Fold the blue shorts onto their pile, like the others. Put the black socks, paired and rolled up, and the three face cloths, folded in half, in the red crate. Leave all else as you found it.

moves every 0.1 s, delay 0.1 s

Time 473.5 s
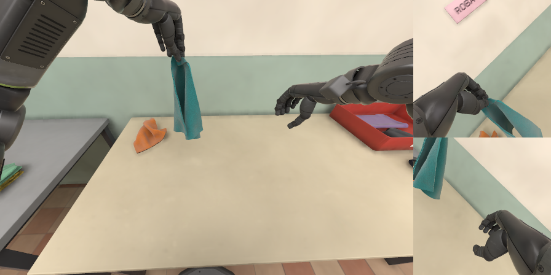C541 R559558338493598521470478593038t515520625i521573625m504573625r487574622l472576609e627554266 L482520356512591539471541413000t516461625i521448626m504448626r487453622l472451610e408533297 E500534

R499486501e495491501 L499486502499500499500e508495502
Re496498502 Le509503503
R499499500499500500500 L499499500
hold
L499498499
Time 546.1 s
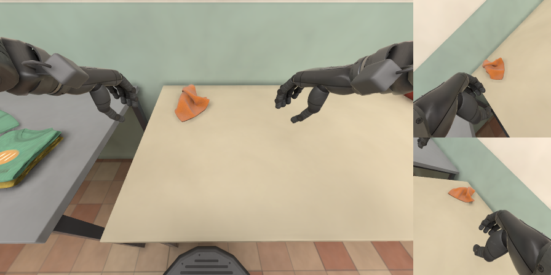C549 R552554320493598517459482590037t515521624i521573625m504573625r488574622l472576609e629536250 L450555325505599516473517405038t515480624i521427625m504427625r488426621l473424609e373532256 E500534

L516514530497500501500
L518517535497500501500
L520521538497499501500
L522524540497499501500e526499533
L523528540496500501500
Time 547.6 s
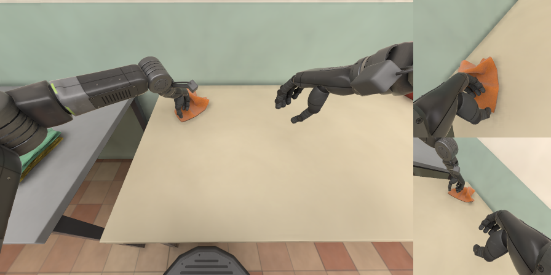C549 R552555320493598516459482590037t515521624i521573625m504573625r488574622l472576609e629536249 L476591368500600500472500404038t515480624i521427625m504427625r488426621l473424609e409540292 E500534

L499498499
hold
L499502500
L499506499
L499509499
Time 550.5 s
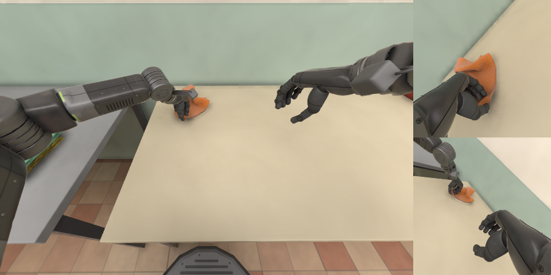C549 R552555320493598516459482590037t515521624i521573625m504573625r488574622l472576609e629536250 L476597368500600500472500404015t515469624i521438625m504440625r488442622l472440609e408543293 E500534

Lt500495500i500504500m500504500r500505500l500505500
L499503499t500495500i500504500m500504500r500505500l500505500
Lt500495500i500504500m500504500r500505500l500505500
Lt500494500i500504500m500504500r500505500l500505500
L499502498t500494499i500505500m500504500r500504500
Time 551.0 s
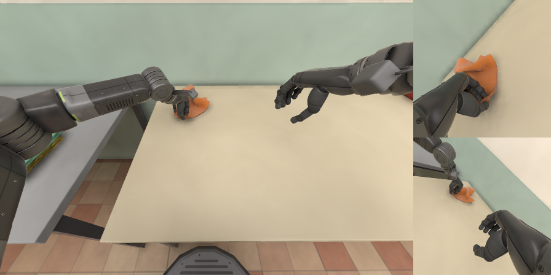C549 R552555320493598517459482590037t515521624i521573625m504573625r488574622l472576609e629536250 L476597368500600500472501404005t514464625i521444625m504445625r488450622l472448609e408544293 E500534

Lt501498499i500506500m500505500
Li500507499m500506499
Li500508498m500500499
Lt501488497i500505498m500502499
Lt503475491i499511495m500505497
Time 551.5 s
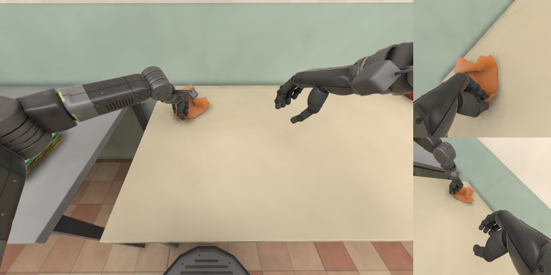C549 R552555320493598516459482590037t515521624i521573625m504573625r488574622l472576609e629536250 L476597368500600500472500404003t515465625i521448626m504447625r488453622l472451609e408543293 E500534

Lt504464484i498517492m501509496
Lt505463482i498519491m501510495
hold
L499503498
hold
hold
L498503497
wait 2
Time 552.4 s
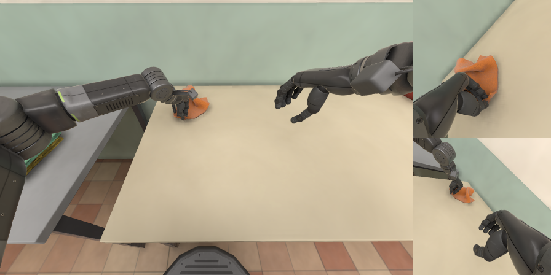C549 R552555320493598516459482590037t515521624i521573625m504573625r488574622l472576609e629536250 L476597368500600501472501404001t515463625i520447626m504447625r488453622l472451609e408543293 E500534

L498502497
hold
L498503497
hold
hold
hold
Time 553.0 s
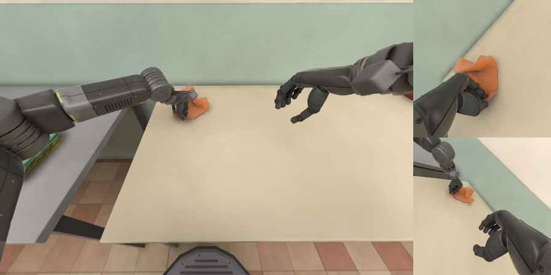C549 R552555320493598517459482590037t515521624i521573625m504573625r488574622l472576609e629536250 L476597367500600501472501404001t515463625i520447626m504447625r488453622l472451609e407543293 E500534

hold
hold
L498503497
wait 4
R495500503500498500500 L497498494501500500500
R491502508500496499500 L496494488502501499500
R488504511499494499500 L494492484503501499500
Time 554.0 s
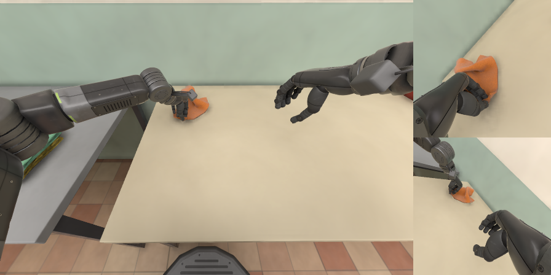C549 R551555321492598516458482589037t515521624i521573625m504573625r488574622l472576609e628536251 L475596366500600502472502404001t515463625i520447626m504447625r488453622l472451609e405543291 E500534

R486504512499493499500 L494490482503501499500
R485504514499493499500 L494492479502501499500
R484506516499492499500 L493495477501502500500
R483507518499491499500 L492497475501502500500
R482507519499491499500 L491497474
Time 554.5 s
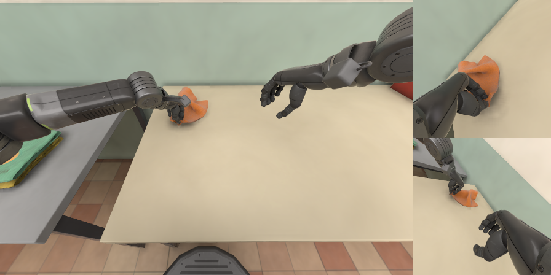C549 R543558330492599513444485582037t515521624i521573625m504573625r488574622l472576609e623535261 L472593354502600506469506405001t515463625i520447626m504447625r488453622l472451609e396542285 E500534

R481506519499491499500 L491497472500501499500e484497487
R480506520499490499500 L491497471500502499500e482497485
R480507520499490499500 L491497470501502500500e482499484
R480507520499490499500 L491498470501502500500e483501484
R481506519499490499500 L492498470e484501484
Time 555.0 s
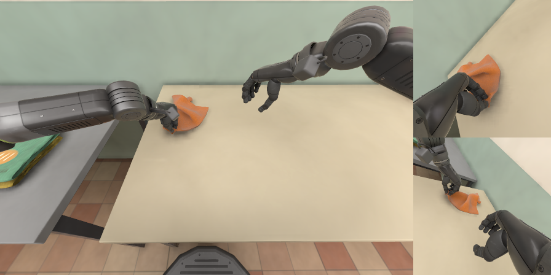C549 R535562340492599509432488572037t515521624i521573625m504573625r488574622l472576609e614536273 L468592341503600508467508406001t515463625i520447626m504447625r488453622l472451609e386541277 E500534

R482507519499491499500 L491499470500502500500e484501483
R483506518499491499500 L492498471
R484506516499492499500 L492499472500502500500
R485505515500493499500 L493498475
R486504514500493499500 L493498477501501499500
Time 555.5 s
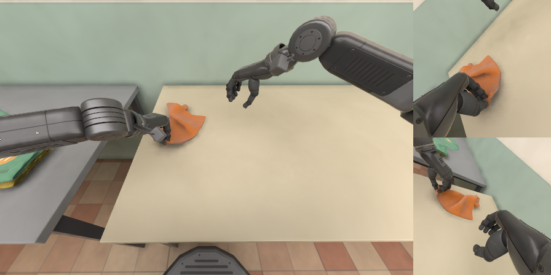C549 R525566350494600505420492559037t515521624i521573625m504573625r488574622l472576609e603538283 L463592325503600509464509407001t515463625i520447626m504447625r488453622l472451609e379542268 E500534

R489504512500494499500 L494499479501501500500
R491503509500495499500 L495500482500501500500
R495501505500497500500 L498499489
hold
hold
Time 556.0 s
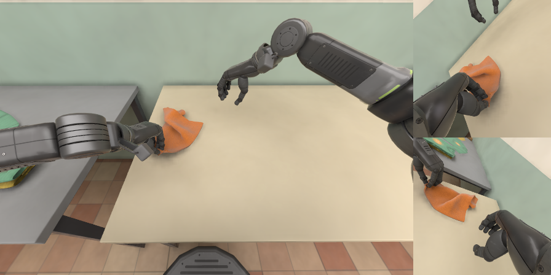C549 R521568355494600504416493553037t515521624i521573625m504573625r488574622l472576609e598539287 L461592319504599510463510408001t515463625i520447626m504447625r488453622l472451609e375544263 E500534

hold
hold
R500499499
L500500500
hold
hold
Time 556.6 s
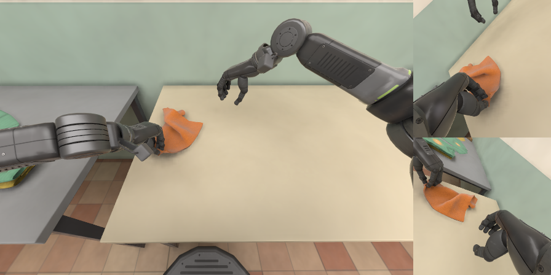C549 R521568355494600504416493553037t515521624i521573625m504573625r488574622l472576609e598539287 L461592319504599509463510408001t515463625i520447626m504447625r488453622l472451609e375544264 E500534

L501499499
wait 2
R494500500500496500500e493497504
R487500500500492499500e486498508
R481501501500490499500
R479502501500488499500
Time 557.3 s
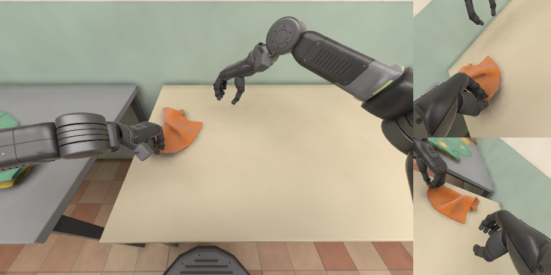C549 R515568355495600503410494543037t515521624i521573625m504573625r488574622l472576609e593538289 L461591318504599509463510408001t515463625i520447626m504447625r488453622l472451609e375543263 E500534

R478506501499486499500
R476509501499485499500
R475512501500484499500
R476514501500483498500
R477515501500482498500
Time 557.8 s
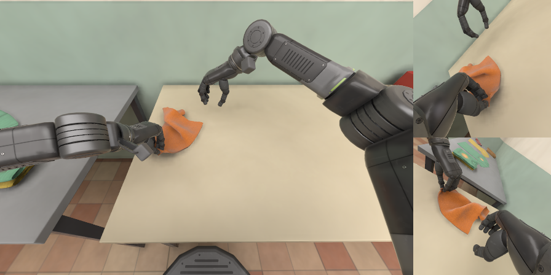C549 R503574356497600501401497516037t515521624i521573625m504573625r488574622l472576609e578542296 L461591318504599509463510408001t515463625i520447626m504447625r488453622l472451609e375543263 E500534

R478516501500483498500
R480518499500483499500
R482518498500484499500
R485520497500486499500
R487521496500487499500
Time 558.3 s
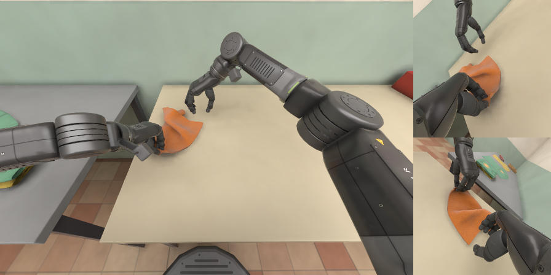C549 R493584356499600500401499487037t515521624i521573625m504573625r488574622l472576609e561547300 L461591318504599509463510408001t515463625i520447626m504447625r488453622l472451609e376543263 E500534

R490520495500489499500
R492516496501491499500e479503500
R496509497501494499500
R499502498500498500500
hold
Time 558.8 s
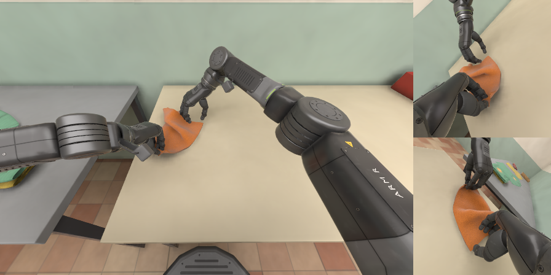C549 R490591356500600500403500476037t515521624i521573625m504573625r488574622l472576609e553549300 L461592319504599509463510408001t515463625i520447626m504447625r488453622l472451609e376544264 E500534

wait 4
R502499499
hold
R502499499
hold
hold
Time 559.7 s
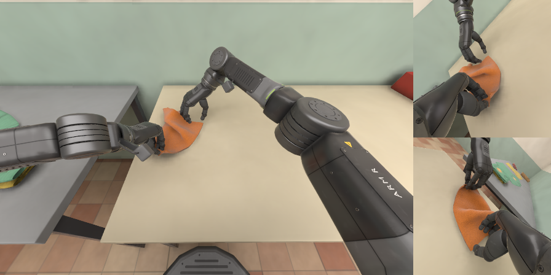C549 R490591356500600500403500476037t515521624i521573625m504573625r488574622l472576609e553549300 L461592319504599509463510408001t515463625i520447626m504447625r488453622l472451609e376544264 E500534

R501500498
R501504498
R501509498
R501511499
R501511499501500500500
R501508498
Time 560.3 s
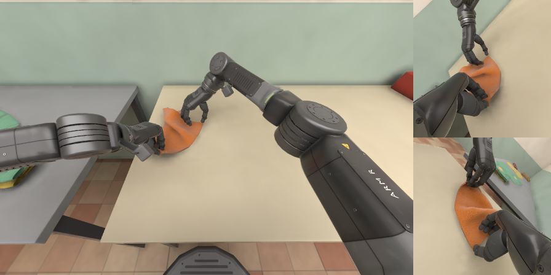C549 R490596356500600500403500476037t515521624i521573625m504573625r488574622l472576609e553552300 L461592319504599509463510408001t515463625i520447626m504447625r488453622l472451609e376544264 E500534

R501504498
R501502498
hold
hold
R501502499t500499501
Ri500501501
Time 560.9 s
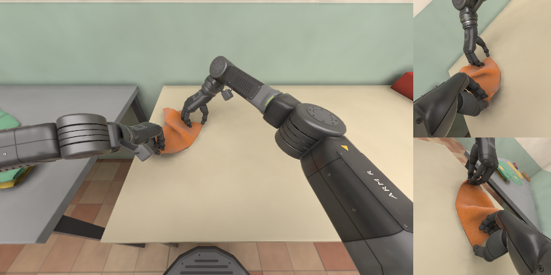C549 R490597356500600500403500476037t515521624i521573625m504573625r488574622l472576609e554553300 L461592319504599509463510408001t515463625i520447626m504447625r488453622l472451609e376544264 E500534

hold
Rt501499500
hold
Rm500501501
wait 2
Rt500505500i500494500m500495500r500494500l500496500
R502502499
Ri500494500m500495500r500494500l500496500
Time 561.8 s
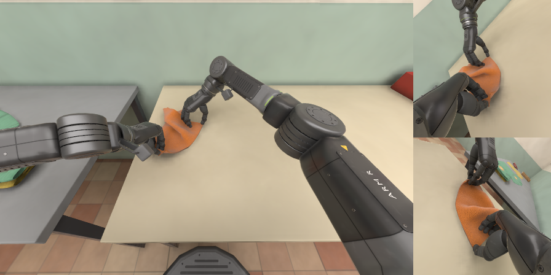C549 R490597356500600500403500476030t515524624i521568626m504569625r488569622l472572609e554553300 L461592319504599509463510408001t515463625i520447626m504447625r488453622l472451609e376544264 E500534

Rt500505500i500493500m500495500r500494500l500495500
R502501499t500504500i500494500m500495500r500494500l500495500
Rt500505500i500493500m500495500r500494500l500495500
R502502499t500505500i500493499m500495500r500494500l500494500
Rt500505500i500493499m500495500r500494500l500494500
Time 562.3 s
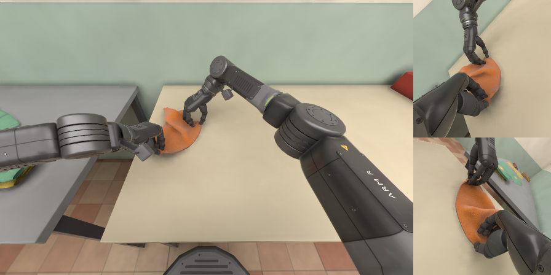C549 R490597356500600500403500476016t515530625i521560626m504562625r488560622l472565609e554553300 L461592319504599509463510408001t515463625i520447626m504447625r488453622l472451609e376544264 E500534

Rt500505500i500493500r500494500l500494500
Rt500505500i500495500m500496500r500494499l500494500
Rt500506500i500495500m500496501r500494499l500494500
Rt500506499i500493499m500496500r500494500l501494500
Rt500506499m500495500r500495500l501494500
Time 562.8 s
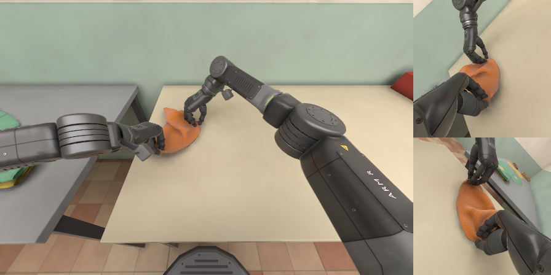C549 R490597356500600500403500476005t515535625i521553626m504556625r487552621l472556610e554553300 L461592319504599509463510408001t515463625i520447626m504447625r488453622l472451609e376544264 E500534

Rt500506500i500494499m500495500r500495500l501494500
Rt500502499i500498499m500495500l500494500
Rm500495500
Rt500501499m500494500
Rt501512497i499495498m500499499
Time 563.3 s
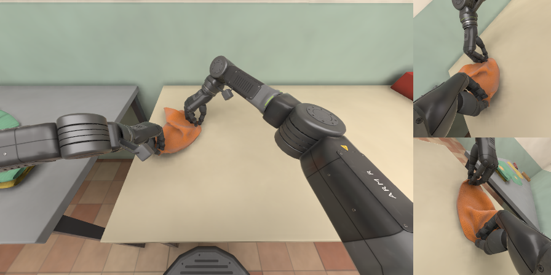C549 R490597356500600500403500476001t515533625i521549625m504549626r487547621l472549610e554553300 L461592319504599509463510408001t515463625i520447626m504447625r488453622l472451609e376544264 E500534

Rt502525492i499489496m501497497
Rt504536484i498483492m501494495
Rt504538482i498481491m501492496
Rm500492496
R502501499
hold
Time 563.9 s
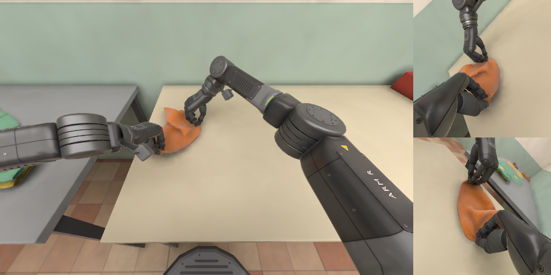C549 R490597356500600500403500476000t515538625i521550626m503550625r487547621l472549610e554553300 L461592319504599509463510408001t515463625i520447626m504447625r488453622l472451609e376544264 E500534

R502502499
R502502499
hold
R503502500
hold
R503502499
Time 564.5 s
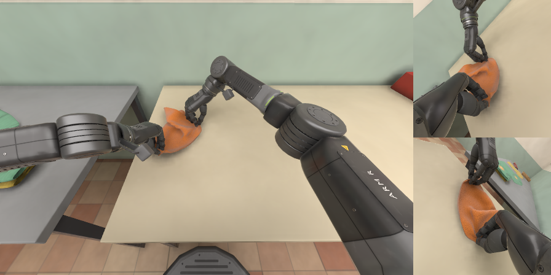C549 R491597356500600500403500476000t515538625i521550626m503550625r487547621l472549610e554553300 L461592319504599509463510408001t515463625i520447626m504447625r488453622l472451609e376544264 E500534

R503502499
hold
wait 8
R503498499 L501497499
R503495499 L501495499
R502490499 L501492499
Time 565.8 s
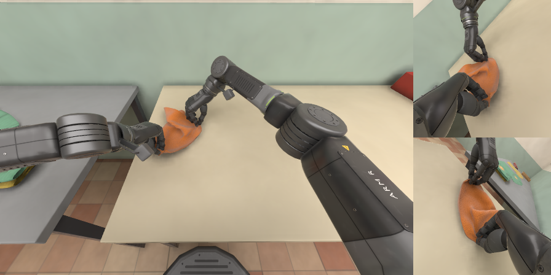C549 R492596356500600500403500476000t515538625i521550626m503550625r487547621l472549610e555553300 L461591319504599509463510408001t515463625i520447626m504447625r488453622l472451609e376543264 E500534

R501486499 L501491499
R501484498 L500490499
R501485498 L500491499
R501485499 L501491499
R501486499 L501492499
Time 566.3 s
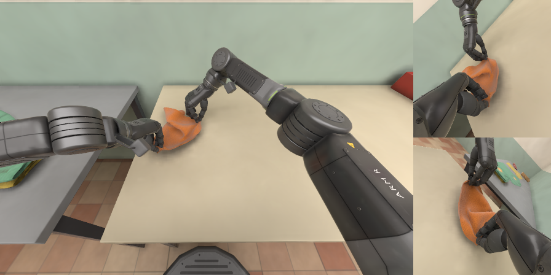C549 R492589356500600500403500476000t515539625i521550626m503550625r487547621l472549610e554549300 L461587319504599509463510408001t515463625i520447626m504447625r488453622l472451609e376542263 E500534

R501488499 L501492499
R501490498 L501494499e499495499
L501496499
R501497499
hold
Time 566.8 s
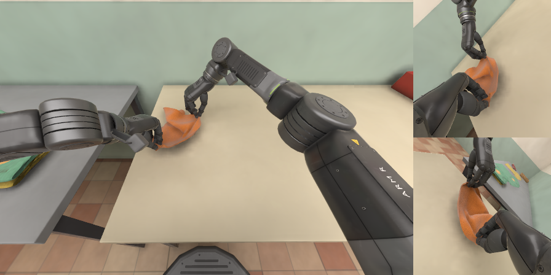C549 R492585356500600500403500476000t515539625i521550626m503550625r487547621l472549610e554547300 L461584318504599509463510408001t515463625i520447626m504447625r488453622l472451609e376540263 E500534

hold
R501499498
hold
hold
hold
R504496498500503501500 L501495500501500500500
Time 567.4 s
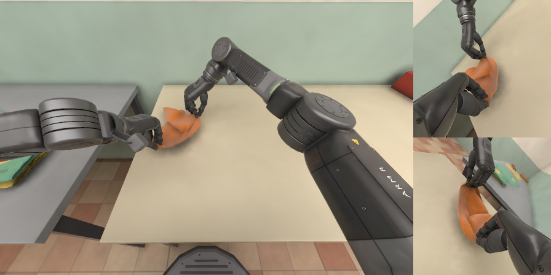C549 R492585356500600500403500476000t515539625i521550626m503550625r487547621l472549610e553547300 L461584318504599509463510408001t515463625i520447626m504447625r488453622l472451609e376540263 E500534

R506492496501505502500 L502491501
R509488495501507503500 L503488501502500499500
R510487494501508503500 L503487501
R510487494501509503500e527497497 L503486501502500499500
R510486494501510503500e527496496 L503486502502499499500
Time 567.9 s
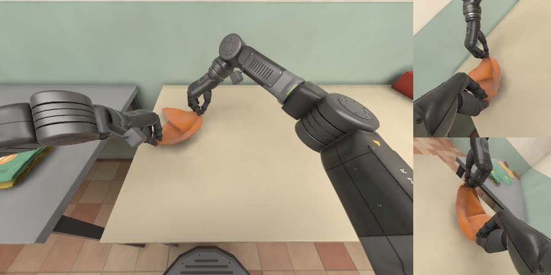C549 R495580354496600502401496490000t514539624i521550626m503550625r487547621l472549610e566547299 L462579320506599512463514408001t515463625i520447626m504447626r488453622l472451609e376538263 E500534

R511485494501510504500e528496495 L504485502502499499500
R512485493501511504500 L504484502502499499500
R512483493501511504500 L504483503503500499500
R512481492501512504500 L504482503503500498500
R513481492501513505500 L504481503503499498500
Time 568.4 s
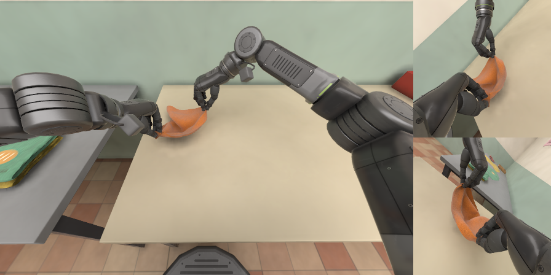C549 R500572351491599505401490508000t514539624i521550626m503550625r487547621l472549610e581544295 L463571321508598516464518408001t515463625i520447626m504447626r488453622l472451609e377536263 E500534

R514482491501513505500 L504480503503499499500
R514481492501514505500 L505480503503499499500
R514479491501514505500 L505480503503499498500e502491502
R514479491502514504500 L505479503503499498500
R514479490502514504500 L505479503503499498500
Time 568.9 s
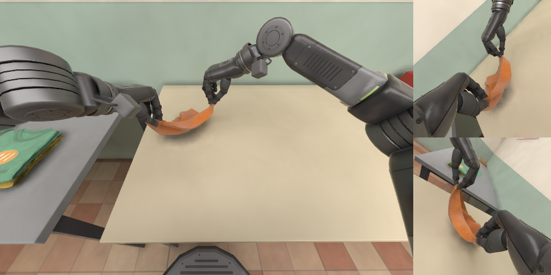C549 R507562347484598512408481534000t514539624i521550626m503550625r487547621l472549610e595541289 L466561324511597522467524409000t515462625i520447626m504447626r488453622l472451609e378532265 E500534

R513480490501515505500 L505480504503500498500
R514479491501515505500 L505479505503499498500
R514479491502515505500e518487485 L505479504503499499500
R514478490502515505500e517485484 L505479504504499499500
R513479490502514505500 L505479504504499498500
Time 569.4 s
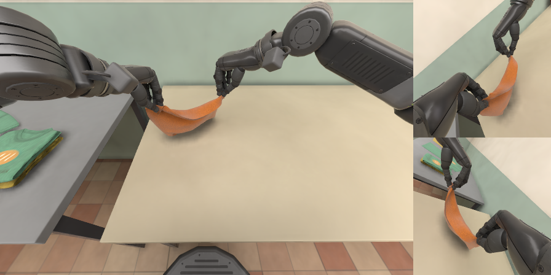C549 R514551343479596520423472557000t514540624i521550626m503550625r487547621l472549610e605535281 L468550327513595528469531410000t515462624i520447626m504447626r488453622l472451609e380529266 E500534

R512479490501514504500 L505479504503499498500
R512480490501514504500 L505481504503500498500
R511481491501514504500 L505481504503500498500
R511482491501513504500 L505482504503499499500e505491502
R510482491501512504500 L504482504503499499500
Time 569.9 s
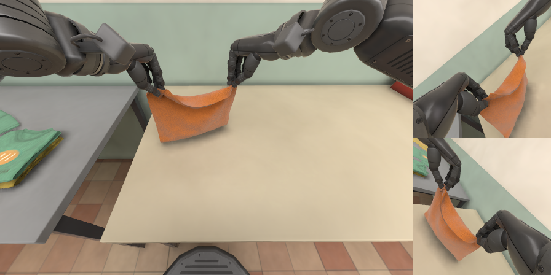C549 R519542339478594527439466572000t513540624i521550626m503551625r487547621l472549610e611530274 L471541330516593532471535411000t515462624i520447626m504447626r488453622l472451609e383525268 E500534

R510482491502512504500 L504483503503499499500
R509483491502512504500 L504483503503500498500
R508484491501511503500e504489491 L504485503
R508485492501510503500 L504486503502499499500
R507486493501509503500 L504487503502499499500
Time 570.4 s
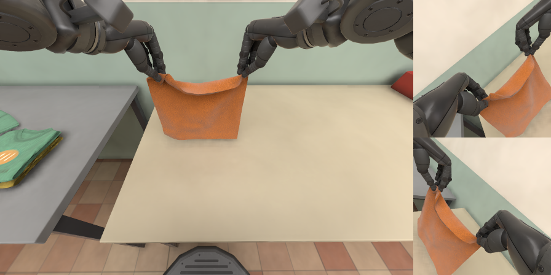C549 R524534336478592534458460581000t513540624i521550626m503551625r487547621l472549610e614526269 L473534332517592536472540412000t515462624i520447626m504447626r488453622l472451609e385522269 E500534

R507489493501509502500 L504489502502499499500
R506489494501508502500 L503489502502500499500
R505489494501506502500 L502490502502500499500
R503493496500504501500
L501497499
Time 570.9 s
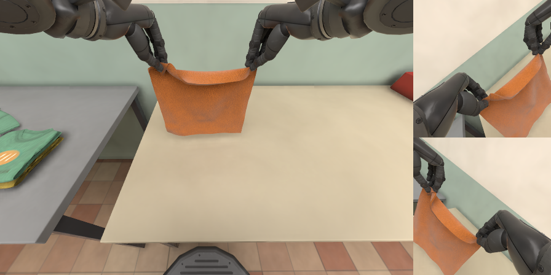C549 R527530333479590538469457585000t513540624i521550626m503551625r487547621l472549610e614523267 L474530334519590539474542413000t515462624i520446626m504447626r488453622l472451609e387521270 E500534

hold
hold
hold
hold
hold
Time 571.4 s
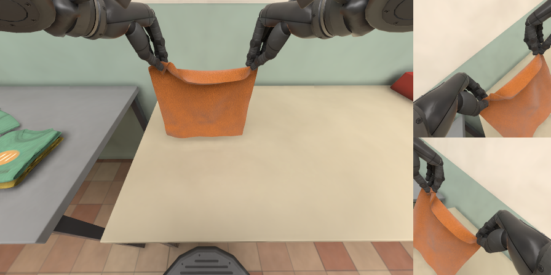C549 R527530333479590537470458585000t513540624i521550626m503551625r487547621l472549610e614523268 L474529334519590539474542413000t515462624i520446626m504447626r488453622l472451609e387521270 E500534

R499499499 L499499499
R498499499
hold
hold
hold
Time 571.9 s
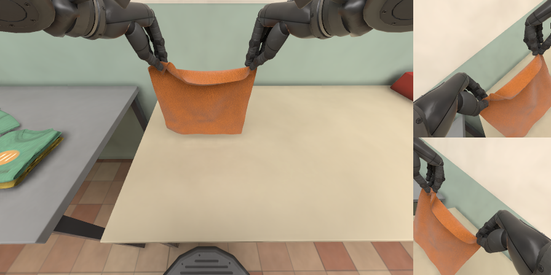C549 R526530333479590537470458585000t513540624i521550626m503551625r487547621l472549610e614523268 L474529334519590539474542413000t515462624i520446626m504447626r488453622l472451609e387521270 E500534

hold
hold
hold
hold
hold
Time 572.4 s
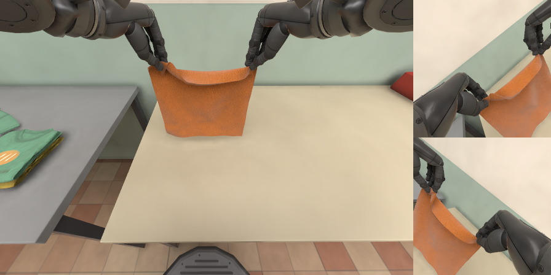C549 R526530333479590537470458585000t513540624i521550626m503551625r487547621l472549610e614523268 L474529334519590539474542413000t515462624i520446626m504447626r488453622l472451609e387521270 E500534

hold
hold
hold
hold
hold
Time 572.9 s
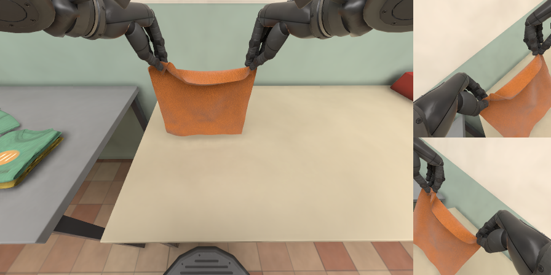C549 R526530333479590537470458585000t513540624i521550626m503551625r487547621l472549610e614523268 L474529334519590539474542413000t515462624i520446626m504447626r488453622l472451609e387521270 E500534

hold
hold
hold
hold
hold
